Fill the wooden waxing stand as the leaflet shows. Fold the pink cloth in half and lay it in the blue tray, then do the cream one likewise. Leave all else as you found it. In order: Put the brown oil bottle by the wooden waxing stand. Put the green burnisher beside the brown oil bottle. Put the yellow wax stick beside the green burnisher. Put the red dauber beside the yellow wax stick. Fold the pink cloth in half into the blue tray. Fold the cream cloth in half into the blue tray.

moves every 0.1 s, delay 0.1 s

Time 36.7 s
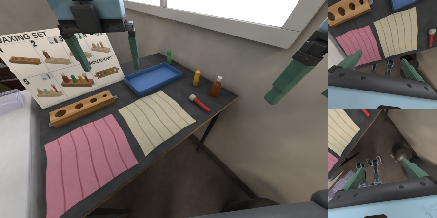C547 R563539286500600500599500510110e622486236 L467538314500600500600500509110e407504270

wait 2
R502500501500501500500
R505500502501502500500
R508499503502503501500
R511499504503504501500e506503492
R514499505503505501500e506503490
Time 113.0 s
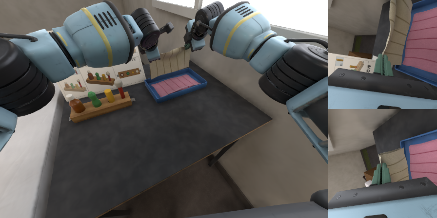C547 R529559408485567572530573439002e569534299 L488558386503564577530573438002e436528285

hold
R500505500 L500505500
R500512500501500500500 L500512500
R501521498500500499500 L501521498499500500500
R502526495498500498500 L503526495498500499500
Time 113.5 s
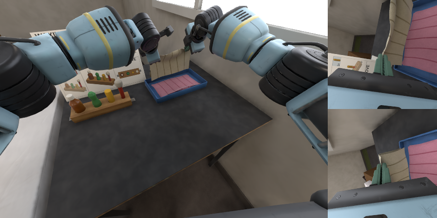C547 R529562408485567573530573439002e570535299 L488562386503564577530573438002e436529286

R505526489495500497500 L505527489495500498500e497507501
R508525484493500497500 L507525484493499497500
R509523481492500496500 L509523481492499496500
R510525480491500496500 L510524480491500495500
R510524480490500496500 L509524480491500495500
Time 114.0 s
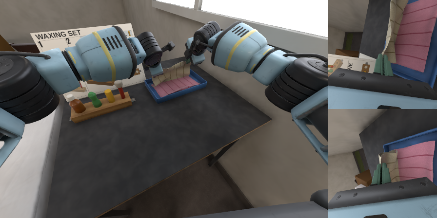C547 R532576400489575565535564432002e577540298 L491576379506572569534564431002e434534286

R510524480490500496500 L509523480491500496500
R509523481491500495500 L510523480491500496500
R509523481491500495500 L510523480491500495500
R509522481492500496500 L509523481492500496500
R509521482493500497500 L509521482493500496500e499506501
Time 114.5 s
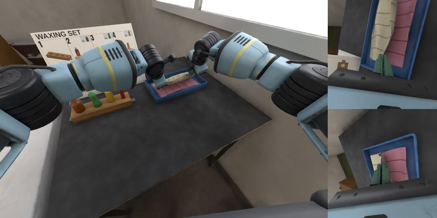C547 R538589390496585552539549422002e582543297 L496589368512581557539549422002e431539286

R508517484495500498500 L509516484494500497500
R507513487496500499500 L506512487
R505508491 L504508491
R503505494 L503506494
R501502497
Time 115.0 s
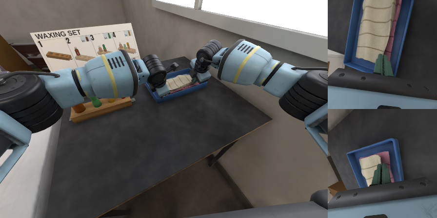C547 R541596383498589546540543419002e588546296 L500595361515584552541542419002e430542286

hold
hold
hold
R500500500500500499511 L500500499500500500511
hold
R500500500500500500500 L500500500
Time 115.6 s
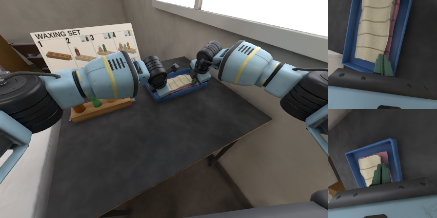C547 R541596382499589546541542419009e589546296 L500596361515584552541542419009e430542286

hold
hold
hold
R500496500 L500496500
R500490499 L500491499
R500482498 L499482498
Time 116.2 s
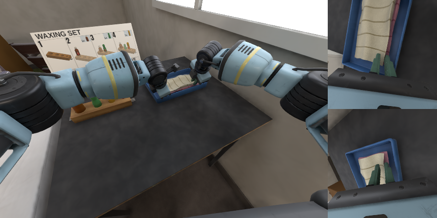C547 R542596382498589546541542419013e589546296 L500595361515584551541542419013e430542286

R500476497500500500503 L499476496500500500503
R501470493 L498470493
R504466487500500500525 L497466488499500500524
R507462479 L496462478e485475495
R510459471500500500535 L496459469500500500535
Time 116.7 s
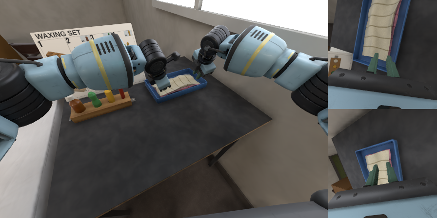C547 R542582379498589546541543419030e592540294 L499582357515585551541542419030e427535286

R511458467 L495459465
R512461467499500500516 L495461466500500500516
R509471475 L496471474
R506482484 L497482483
R502493493 L499493493
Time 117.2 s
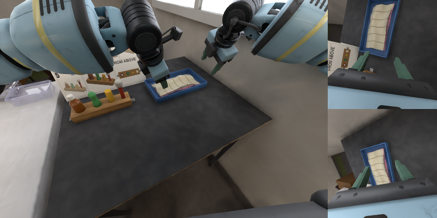C547 R548561364498589546541543419070e605531288 L497561341515584552540543419070e418523282

R500498498 L500498498
R500500500
hold
hold
hold
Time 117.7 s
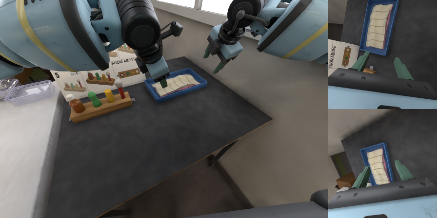C547 R549560361498589546541542419070e606530287 L497559339515584552540542419070e417522281

R500500500
hold
hold
hold
hold
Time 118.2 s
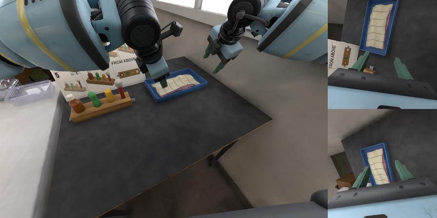C547 R549560361498589546541542419070e606530287 L497559339515584552540542419070e417522281

done
